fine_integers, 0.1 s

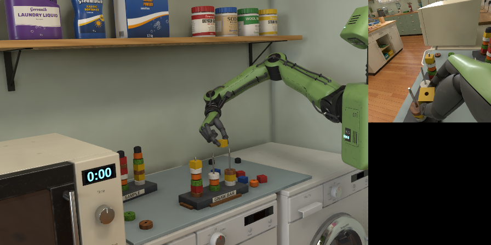R 444 -325 183, -34 58 -74, 86 51 0, 15, tips 15 25 124, 16 64 125, 7 45 63, -10 43 56. Base. Camera 785 1086 508, -14 -98 -17, -99 15 -5
44444,-32462,18326,-12161,-21390,-4720,1453,1527,2477,12384,1556,6396,12504,667,4463,6285,-1033,4325,5571,0,0,0

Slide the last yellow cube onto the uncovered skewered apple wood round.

45193,-30408,19692,-12537,-21400,-4749,56,1626,4131,11943,1793,4783,11998,667,4469,6283,-1031,4328,5564,4,0,2
